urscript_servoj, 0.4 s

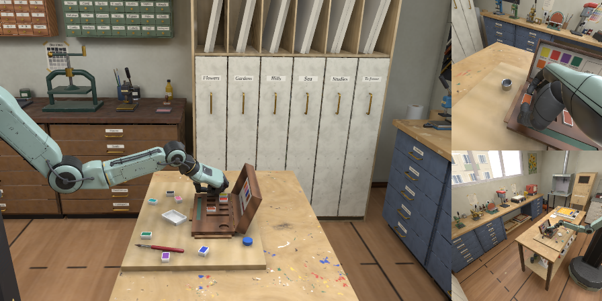R joints 74 27 75 9 -59 23, 350 -662 55, 41 0 -91, 0 -100 0, 14, tips 22 33 129, 23 78 131, 8 54 76, -13 52 67. Torso joints 714. Base. Camera -943 -662 713, 94 -4 -35, -4 -100 1
servoj([1.2834, 0.4747, 1.3010, 0.1637, -1.0352, 0.4027])
rq_move(223)
set_thumb([0.022, 0.033, 0.129])
set_index([0.023, 0.078, 0.131])
set_middle([0.008, 0.054, 0.076])
set_ring([-0.013, 0.052, 0.067])
set_torso([0.714])
set_base([0.000, 0.000, 0.0000])

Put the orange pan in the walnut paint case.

servoj([1.2854, 0.4666, 1.2876, 0.1639, -1.0009, 0.4096])
rq_move(255)
set_thumb([0.022, 0.037, 0.127])
set_index([0.024, 0.072, 0.128])
set_middle([0.008, 0.053, 0.076])
set_base([0.000, 0.000, 0.0004])
